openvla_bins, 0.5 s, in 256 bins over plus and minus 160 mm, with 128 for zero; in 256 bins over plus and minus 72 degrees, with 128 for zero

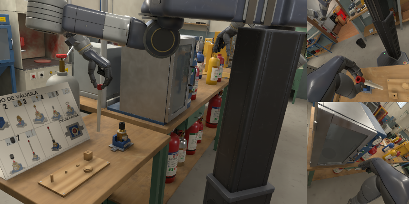R 354 -260 1301, -8 95 32, -36 -32 88, 96, tips 15 -12 123, 21 106 124, 4 106 125, -13 107 122, -28 104 102. L -211 -67 981, -8 95 32, -100 -7 -5, 13, tips 15 -33 124, 23 -61 125, 6 -61 125, -10 -42 56, -22 -42 51. Base. Camera 596, 8 -94 -32

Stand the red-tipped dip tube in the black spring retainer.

128 128 128 128 128 128 255 128 128 128 128 128 128 128 128 128 128 128 128 128 128 128 183 107 207 128 128 128 0 128 128 128 128 128 128 128 128 128 128 128 128 128 128 128 128 128 128
